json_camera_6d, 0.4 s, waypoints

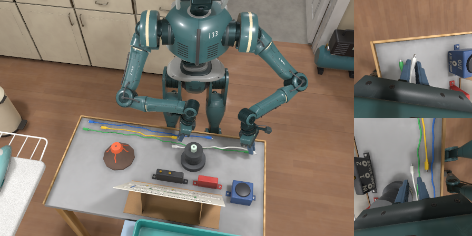R 17 89 1557, -22 64 74, 2 -76 65, 22. L 351 151 1519, 24 76 61, -50 64 -59, 14. Base. Camera 1393, -1 -59 -80
{"right": {"position": [0.017, 0.089, 1.557], "rotation": [-0.974, -0.159, -0.160, 0.016, -0.756, 0.655], "gripper": 0.022}, "left": {"position": [0.351, 0.151, 1.519], "rotation": [0.833, 0.161, -0.529, -0.497, 0.635, -0.591], "gripper": 0.014}, "base": [0.000, 0.000, 0.000]}

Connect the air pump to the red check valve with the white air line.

{"right": {"position": [-0.006, 0.138, 1.606], "rotation": [-0.963, -0.258, -0.081, 0.151, -0.762, 0.630], "gripper": 0.022}, "left": {"position": [0.351, 0.151, 1.519], "rotation": [0.833, 0.161, -0.529, -0.497, 0.636, -0.591], "gripper": 0.000}, "base": [0.000, 0.000, 0.000]}
